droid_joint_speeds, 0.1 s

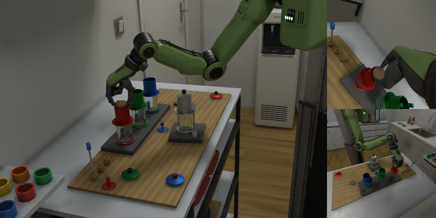R joints 22 22 100 -92 25, 559 -351 187, -6 -9 -99, 86 -51 -1, 24, tips 15 19 124, 15 73 126, 6 43 67, -10 41 59. Torso joints 845. Base. Camera 959 793 709, -40 -81 -42, -88 47 -6

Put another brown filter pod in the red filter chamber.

[0.00, 0.00, 0.00, 0.00, 0.00, 0.91, -0.010, -0.030, 0.010, -0.006, 0.038, 0.006, 0.000, 0.000, 0.000, 0.000, 0.000, 0.000, 0.000, 0.000, 0.000, 0.00]
